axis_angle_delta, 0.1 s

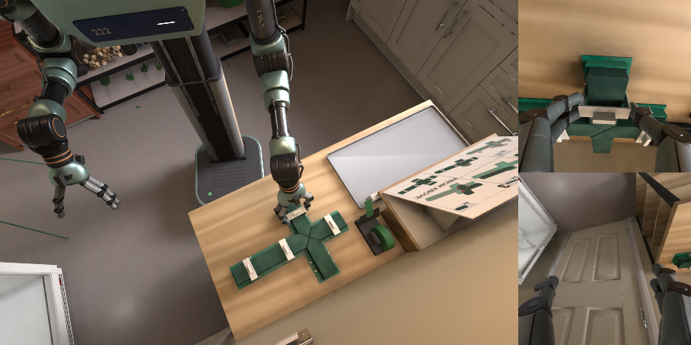R 408 -273 246, 60 1 -80, -12 99 -8, 126, tips 0 -75 146, 12 74 147, -12 74 147. L 442 315 60, 33 13 -93, -37 93 0, 60, tips 0 39 145, 12 -39 146, -12 -39 146. Base. Camera 634 241 943, -37 -4 -93, 9 99 -7

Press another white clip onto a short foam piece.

right position: 0.0 0.0 0.0; index: 0.0 0.0 0.0; middle: 0.0 0.0 0.0
left position: 0.0 0.1 -0.1; gripper: 4.5; thumb: 0.0 -3.4 -1.0; index: 0.0 2.8 -0.6; middle: 0.0 2.8 -0.6
base: 0.0 0.0 0.0
